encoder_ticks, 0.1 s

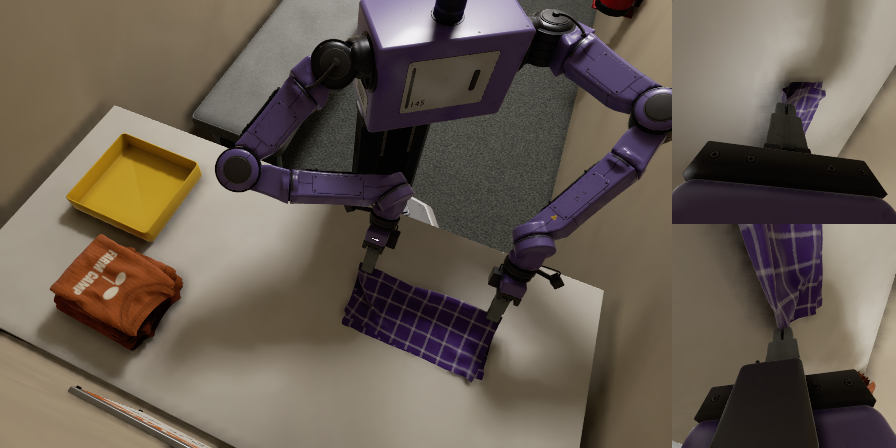R joints 51 57 94 135 -113 -120 64, 387 -216 69, 42 -30 -86, 70 -49 51, 2. L joints 97 26 55 96 -105 -40 -27, 566 40 71, 42 -29 -86, 70 -49 51, 2. Torso joints 777. Base. Camera 812 -414 1093, -47 12 -87, 21 98 2
2623,2701,3116,3583,759,686,2779,2,3151,2342,2671,3140,852,1596,1742,2,777,0,0,2048

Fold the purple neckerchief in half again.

2597,2672,3077,3581,708,660,2832,0,3126,2376,2663,3179,749,1611,1805,0,777,0,0,2048
